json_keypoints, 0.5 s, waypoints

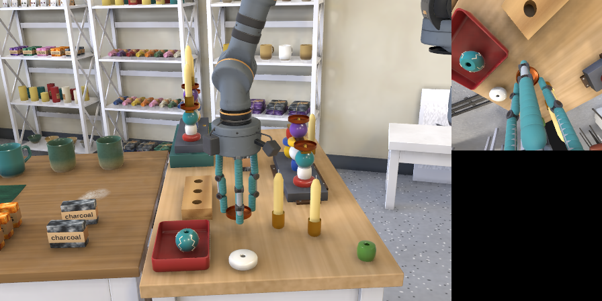R 501 314 53, 0 0 -100, 77 -63 0, 55. Base. Camera -155 914 519, 71 -61 -35, -66 -75 -3
{"arm": {"points": [501.2, 314.4, 173.3, 471.8, 338.1, 53.4, 529.8, 290.7, 53.2]}, "base": [0.0, 0.0, 0.000]}

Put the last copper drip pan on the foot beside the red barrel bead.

{"arm": {"points": [554.0, 244.7, 257.9, 522.6, 264.6, 138.0, 584.7, 225.8, 137.7]}, "base": [-0.1, 0.2, 0.000]}
